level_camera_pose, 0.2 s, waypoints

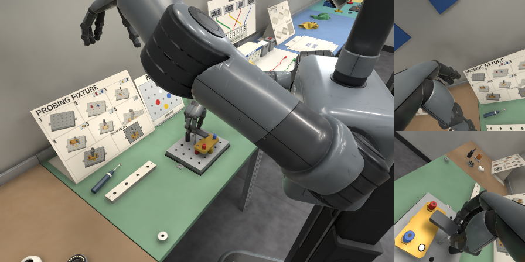R 26 665 847, 0 100 1, -60 1 -80, 19, tips 17 30 123, 25 65 124, 6 65 124, -14 42 57. L -202 250 680, 0 100 0, 98 0 -22, 96, tips 17 13 122, 29 -106 123, 6 -107 125, -18 -107 121. Base. Camera 783, 3 63 78, 100 -4 0
R507666462500600501440501420019t500500500i500500500m500500500r500500500 L449562420500600500598500478096t500500500i500500500m500500500r500500500 B500500500

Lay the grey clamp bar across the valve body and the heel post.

R507666462500600501440501420004t502516495i499491497m500492497r500499500
